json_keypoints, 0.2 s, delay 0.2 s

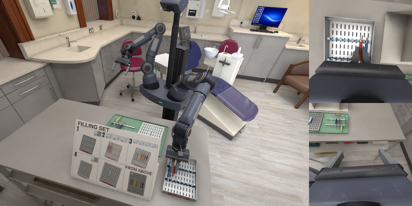R 297 -302 234, 74 20 -64, 38 -91 15, 110. L 640 476 49, 38 17 -91, 40 -92 0, 9. Base. Camera 1024 601 758, -65 -47 -60, -61 79 5
{"right": {"points": [207.9, -325.7, 310.7, 272.7, -242.2, 224.3, 321.7, -361.0, 244.2]}, "left": {"points": [594.1, 455.8, 158.7, 645.4, 462.6, 49.4, 633.7, 489.3, 49.5]}, "base": [0.0, 0.0, 0.000]}

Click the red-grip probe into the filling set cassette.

{"right": {"points": [207.9, -325.8, 310.5, 272.8, -242.3, 224.3, 321.7, -361.1, 244.1]}, "left": {"points": [593.8, 453.8, 160.1, 643.2, 465.2, 50.8, 635.0, 483.4, 50.9]}, "base": [-0.1, 0.0, 0.000]}
